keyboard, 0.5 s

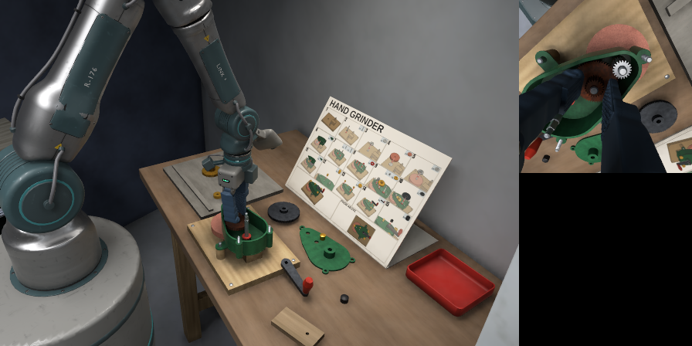R -47 664 872, 0 100 0, 40 0 92, 28. Base. Camera 759, 0 54 84, 100 -1 0

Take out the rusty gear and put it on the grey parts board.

> a1 f9 s3 z2
